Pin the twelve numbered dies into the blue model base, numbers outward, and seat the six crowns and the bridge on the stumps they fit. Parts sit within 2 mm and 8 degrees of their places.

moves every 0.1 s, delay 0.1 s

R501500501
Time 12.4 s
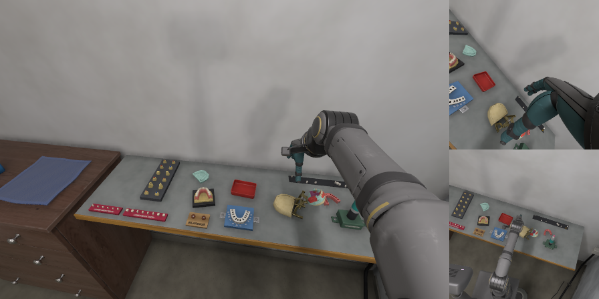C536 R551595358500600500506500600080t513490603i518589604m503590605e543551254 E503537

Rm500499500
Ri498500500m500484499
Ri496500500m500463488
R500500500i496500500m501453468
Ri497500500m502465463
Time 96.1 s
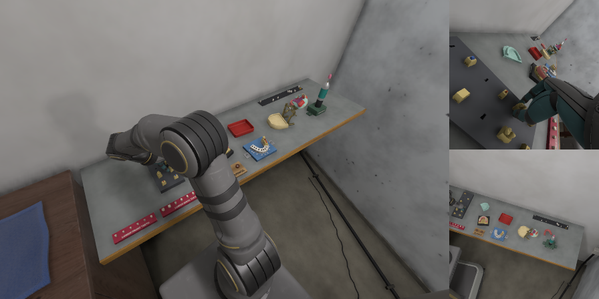C548 R454643360501600501583499556004t513527604i513549606m506537554e490557306 E461548

R505469506500496500500
R509460513500491500500
R517453522500484500500
R525447532500478500500
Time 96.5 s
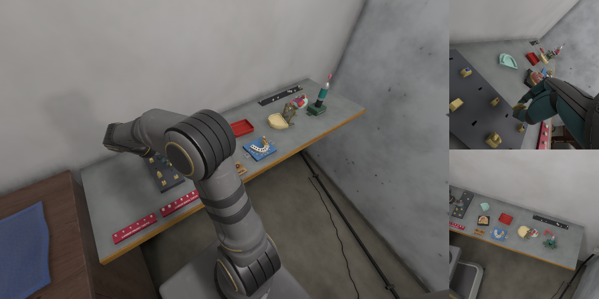C548 R455634362501600501580499560004t513527604i514549606m506538552e493555303 E461548

R533443540500471500500
R540442545500465500500
R546443547500460500500
R551447547500456500500
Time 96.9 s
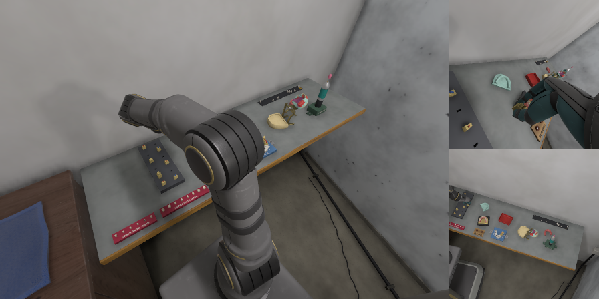C548 R465618373500600501559500581004t513527604i514549606m506538552e501550296 E461548

R556454544500453500500
R560461540501451500500
R564471535501450500500
R567480530502450500500
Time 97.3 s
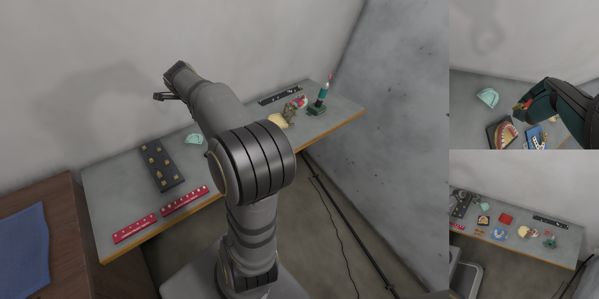C548 R484603387499600499508501600004t513527604i514549606m506538552e510547288 E461548

R569492524502450500500
R571503518502449500500
R572515511502448501500
R573525505502448501500
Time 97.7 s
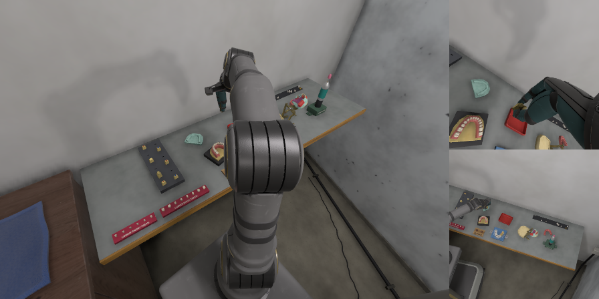C548 R505602393500600499458501591004t513527604i514549606m506538552e514548294 E461548

R573535498502450501500
R571544492502452501500t502509497i500492497
R567550487502456501500
R562554484501460501500
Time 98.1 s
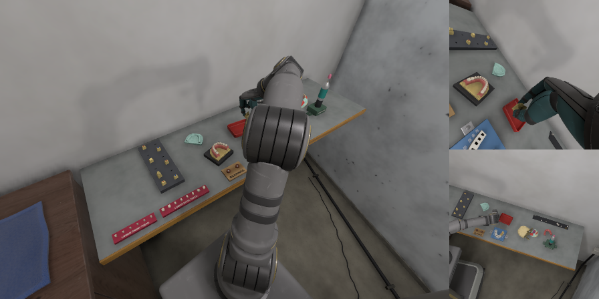C548 R519615395499600500422500563004t513527604i513549606m506538552e515555307 E461548

R552553484501467501500
R541551486500474500500
R527545490500482500500
R516538494
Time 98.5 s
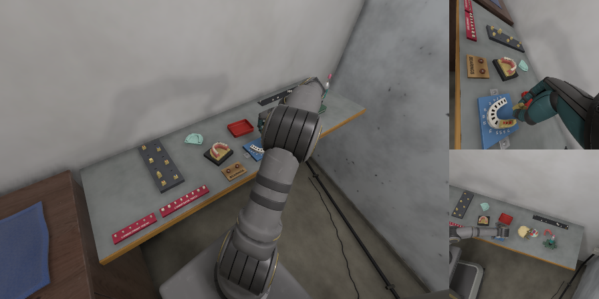C548 R535631391498600500406498533004t513527604i513549606m506538552e525563318 E461548

R507528497500495500500
R502519499
R500512500
hold
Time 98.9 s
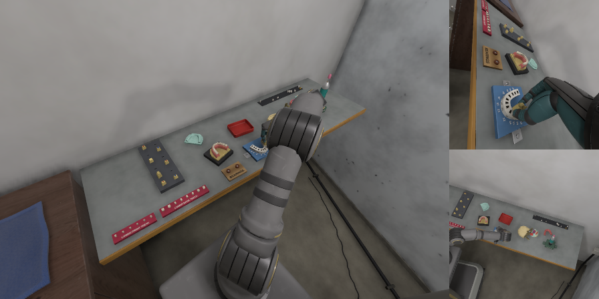C548 R538641389498600500404498526004t513527604i513549606m506538552e529568322 E461548

hold
hold
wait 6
R499502500500499500500
R499503500
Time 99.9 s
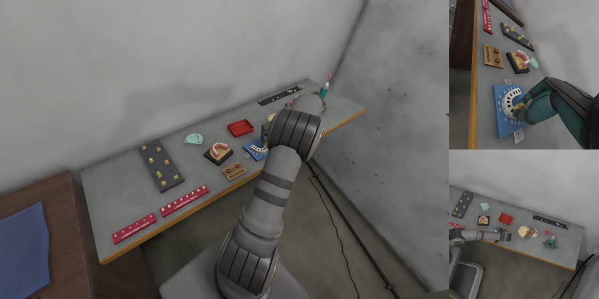C548 R538641390498600500404498527004t513527604i513549606m506538552e529568322 E461548

R499504501
R499504501
R500504501
R500504501
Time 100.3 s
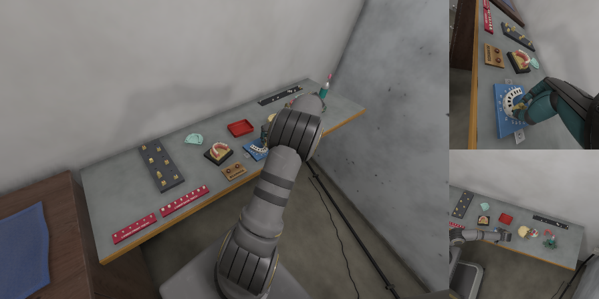C548 R538642390498600500403498526004t513527604i513549606m506538552e529569322 E461548

R500504500
hold
hold
hold
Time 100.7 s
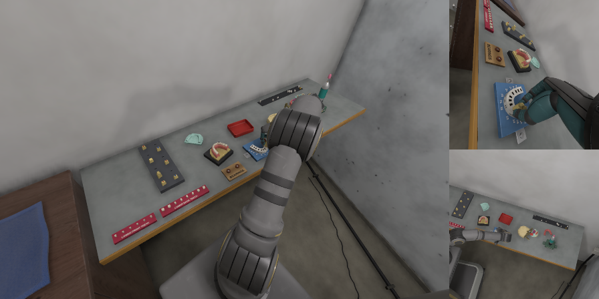C548 R538644390498600500403498526004t513527604i513549606m506538552e529569323 E461548

R500502501
R500504501
R500505501
R499505500
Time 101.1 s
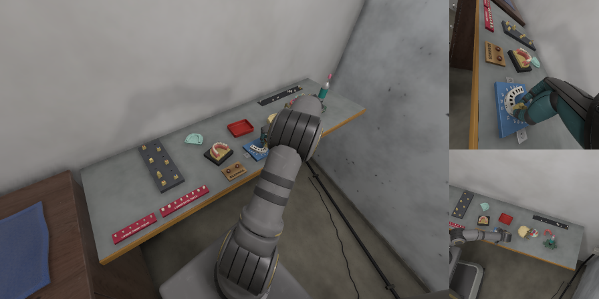C548 R538645390498600500403498526004t513527604i513550606m506538552e529569323 E461548

hold
hold
Rt500508498
hold
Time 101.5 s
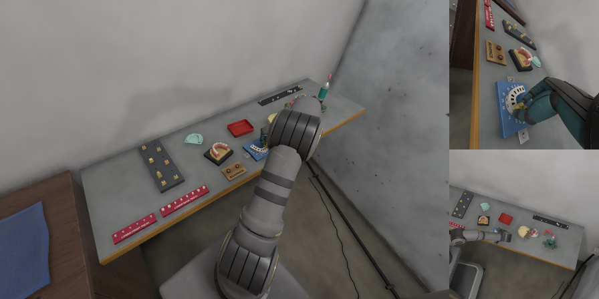C548 R538646390498600500403498526004t513527604i513550606m506538552e530569323 E461548

R500500500
hold
Rt501506498i501494498
Rt500502500i500498500
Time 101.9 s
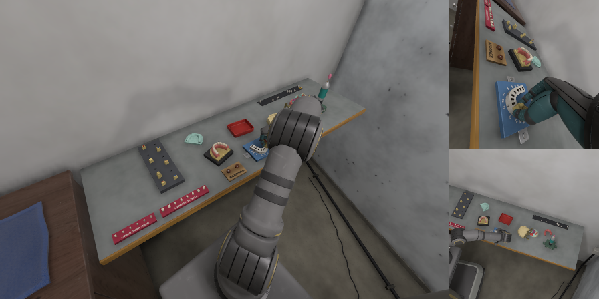C548 R538646390498600500403498526004t513527604i513549606m506538552e530569323 E461548

Rt500499500i500501500
Rt500498500i500501500
Rt500498500i500502500
Rt500497500i500502500
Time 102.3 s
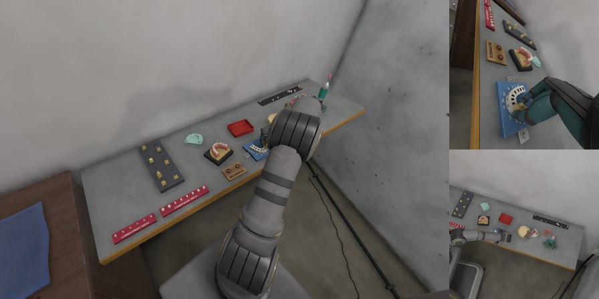C548 R538646390498600500403498526007t512525604i513551606m506538552e530569323 E461548

Rt500496500i499506499m500500502
Rt500498500m500500503
Ri500503500m500499506
Rm500497505
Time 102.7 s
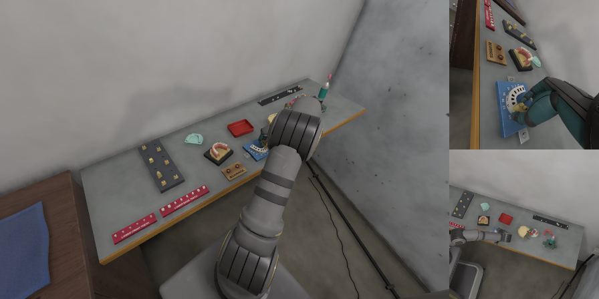C548 R538646390498600500403498526012t512522604i512557605m506538555e530569323 E461548

Rm499499505
Rm499500504
hold
Rm500500502
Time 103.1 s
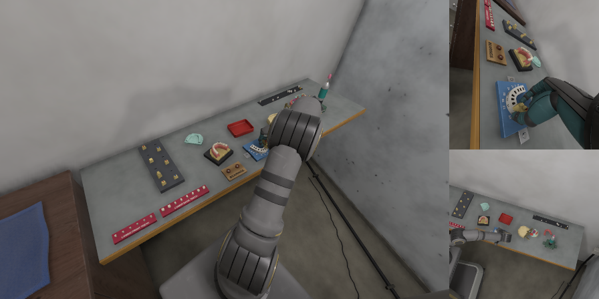C548 R538646390498600500403498526012t512522604i513557606m505536561e530569323 E461548

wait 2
R499497501
R499493501
R498486501
R494478501500502500500
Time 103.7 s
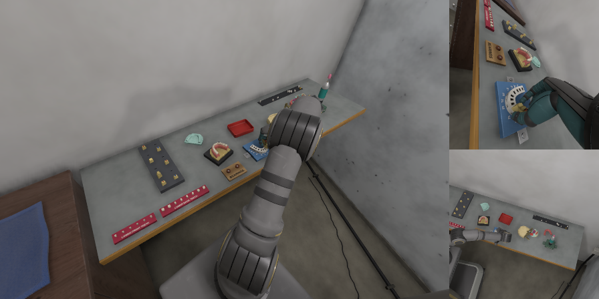C548 R538645390498600500403498526012t512522604i513557606m505536562e529569323 E461548

R485470502500508500500
R472464504500515500500
R456460507500524500500
R441459508500532500500
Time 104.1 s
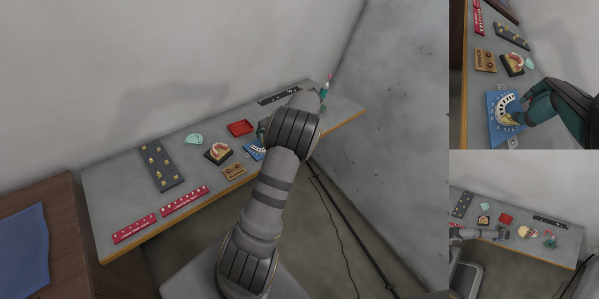C548 R533636391498600500406498534012t512522604i513557606m505536562e527566320 E461548

R430460506500539500500
R423463502500544500500
R420468497500547500500
R419473492500549500500
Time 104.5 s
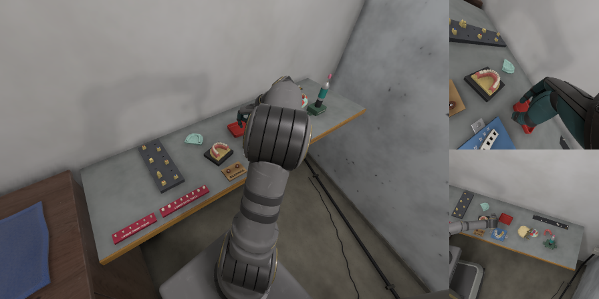C548 R510623392500600500431500573012t512522604i513557606m505536562e513553303 E461548

R425480487500548500500
R432485484501545501500
R438490481501541501500
R442496478502539501500
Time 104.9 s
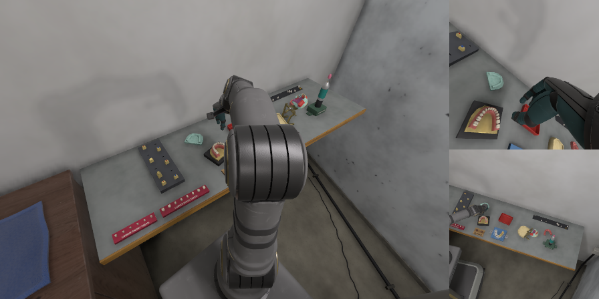C548 R494615385500600500473500596012t512522604i513557606m505536562e513547286 E461548

R445500475501539500500
R446506470501541500500
R444512462501546500500
R443518455502549500500
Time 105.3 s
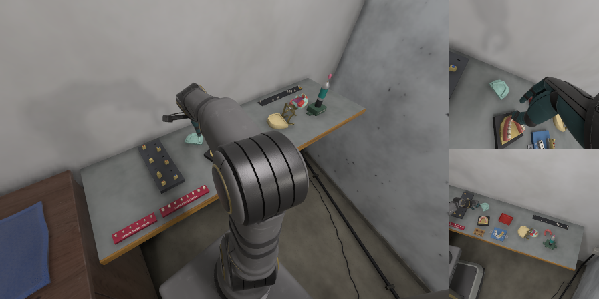C548 R478616377500600499507501600012t512522604i513557606m505536562e511547283 E461548

R443524448503550500500
R447529444503548499500
R452535442502546500500e471513542
R460537445501540500500
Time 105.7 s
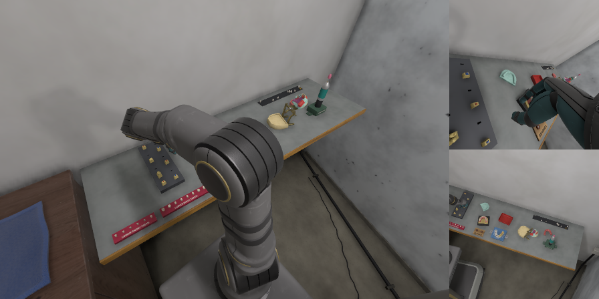C548 R461623361501600501555499583012t512522604i513557606m505536562e506548289 E461548

R469535453501533500500
R478530465500524500500
R486522478500515500500
R493515488
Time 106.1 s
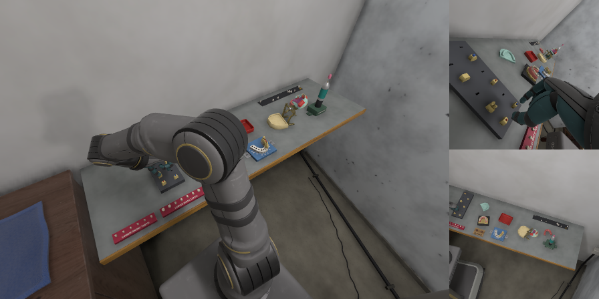C548 R451635346501600501581498559012t512522604i513557606m505536562e496553301 E461548

R497508495500504500500
hold
hold
hold
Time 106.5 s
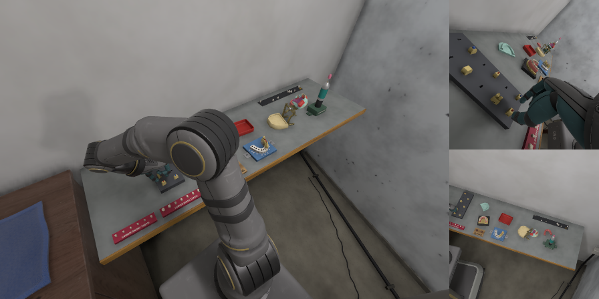C548 R450637345501600501583498556012t512522604i513557606m505536562e494554302 E461548

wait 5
R500503501
R500507501
R500515501
R501520500
R501521500
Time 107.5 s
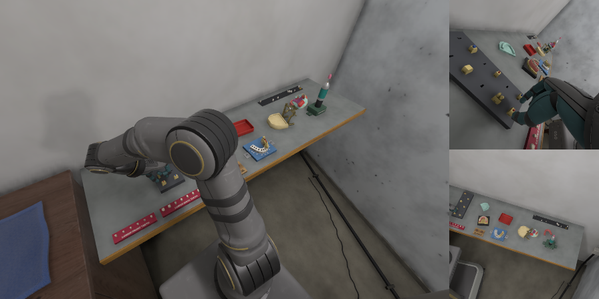C548 R450639345501600501583498556012t512522604i513557606m505536562e493555304 E461548

R501517501
R500511501
hold
hold
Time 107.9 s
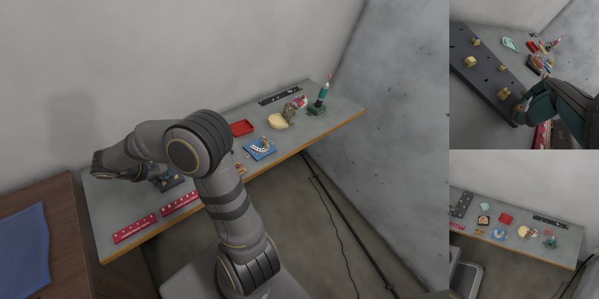C548 R450644345501600501583498556012t512522604i513557606m505536562e492556305 E461548

hold
Rt500502500i500496499
Rt500504500i500493499
Ri500494500
Rt500504500i500496500
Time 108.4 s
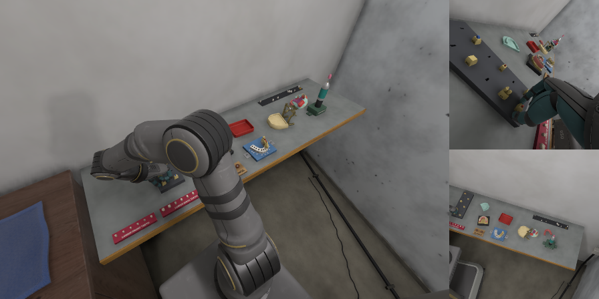C548 R450645345501600501583498556007t512524604i513552605m505536562e492556305 E461548

Rt500504500
Rt500504500i500501500
Rt500501499i500498499
Rt501505498i501493498m500500499
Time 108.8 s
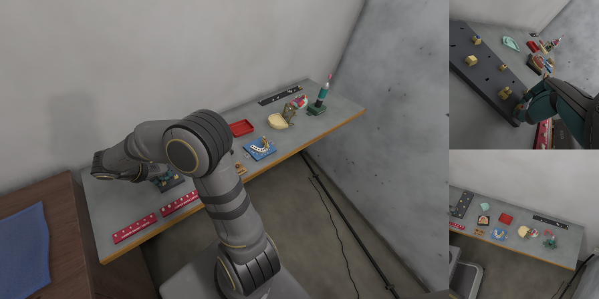C548 R450645345501600501583498556005t512526605i513551606m505536562e492556305 E461548

Rt501507498i502490497m500500497
hold
Rm500500497
Ri501493498m500500497
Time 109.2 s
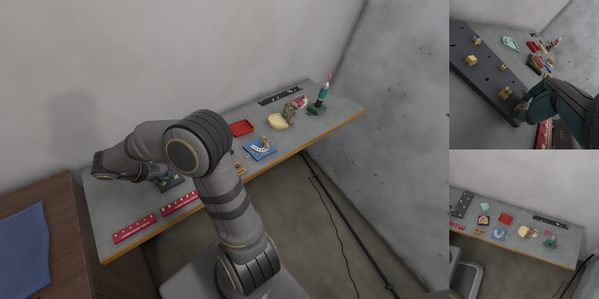C548 R450645345501600501583498556003t513527604i514549605m505536560e492556305 E461548

hold
Rt501507498m500500497
hold
hold
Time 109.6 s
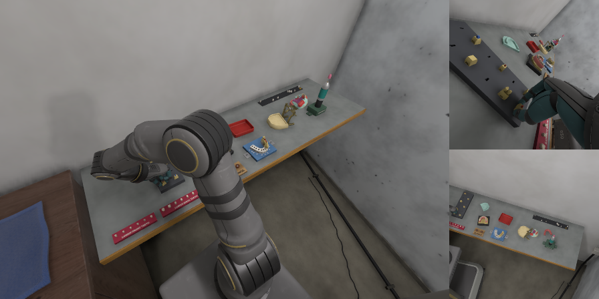C548 R450645345501600501583498556003t513527604i514550605m505537557e492556305 E461548

R501497500m500500498
R501493501
R501486501
R501478503500499500500m500501498
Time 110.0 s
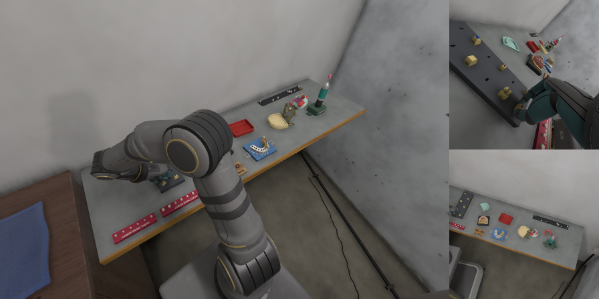C548 R450644345501600501583498556003t513527604i514550605m505537554e492556305 E461548

R505470508500496500500
R510463517499492500500
R519459530499486500500
R528456541500480500500
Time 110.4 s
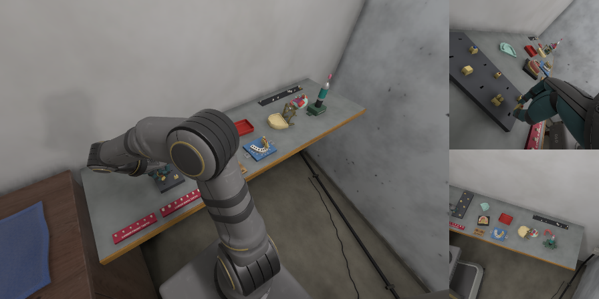C548 R451636347501600501581498558004t513527604i514550605m505538553e495554302 E461548

R538457551500474500500
R545458557500469500500
R553461559500465500500
R559465558501462500500
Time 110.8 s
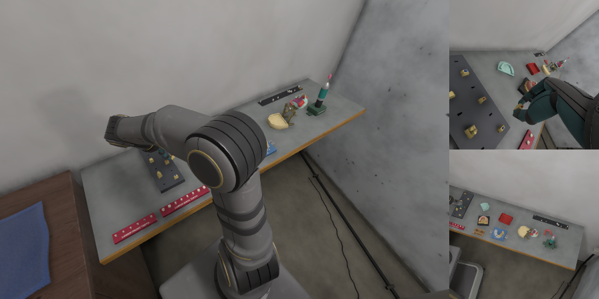C548 R461624360500600501565499576004t513527604i514550605m505538552e503549294 E461548

R566471553501460500500
R570478548501458500500
R573486540501459499500
R573493533501460500500
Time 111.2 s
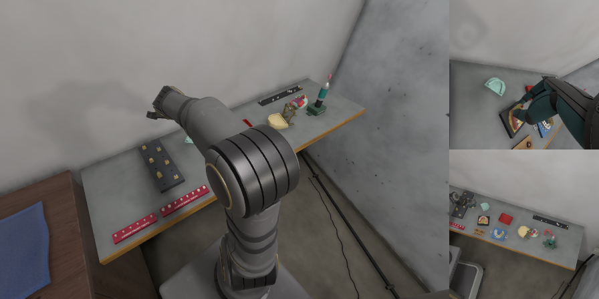C548 R479614377499600500530501595004t513527604i514550605m505538552e510547284 E461548

R573500526502462500500
R574508519502463500500
R576514514502463500500
R578521507502463500500
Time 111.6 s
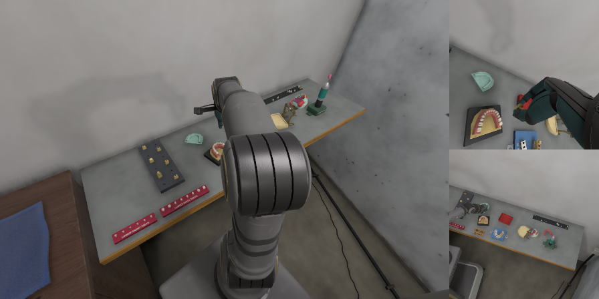C548 R501614385499600499490501600004t513527604i514550605m505538552e513547285 E461548

R579527502502463500500
R577533497502465500500
R569536494502468500500e529515540
R557538492502474500500
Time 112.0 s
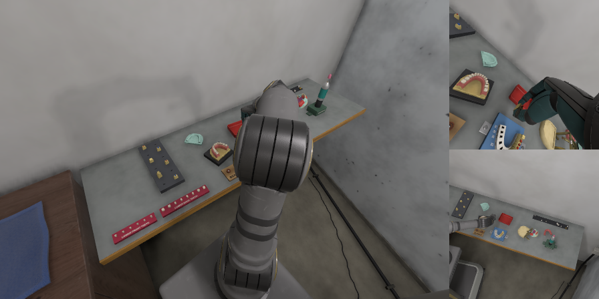C548 R520624390499600500454500589004t513527604i514550605m505538552e512552298 E461548

R542537493501481500500
R525534495501488500500
R513529497
R505521499
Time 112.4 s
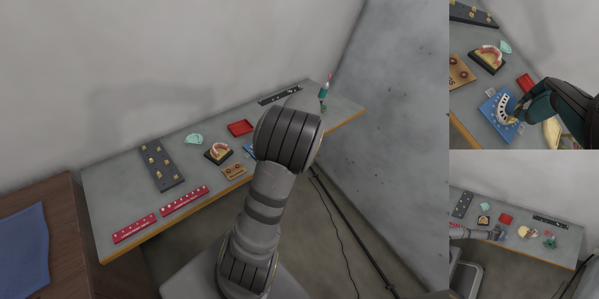C548 R535635387499600501435499576004t513527604i514550605m505538552e520556307 E461548

R501514500
hold
hold
R499501500
